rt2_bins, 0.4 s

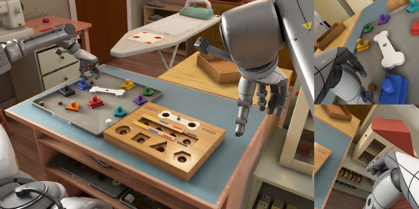R 529 -320 292, 0 0 -100, 100 0 0, 104, tips 9 -10 133, 25 112 135, 7 113 135, -11 113 131. L 684 567 31, 3 -4 -100, -67 74 -5, 18, tips 16 -27 122, 18 -75 123, 7 -47 80, -11 -43 71. Camera 33 -536 611, 61 61 -50, 71 -70 1

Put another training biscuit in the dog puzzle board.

0 128 128 128 128 128 128 0 128 128 128 128 128 128 128 128 128 128 128 128 127 128 121 128 128 128 224 129 124 129 128 131 128 128 128 128 128 128 128
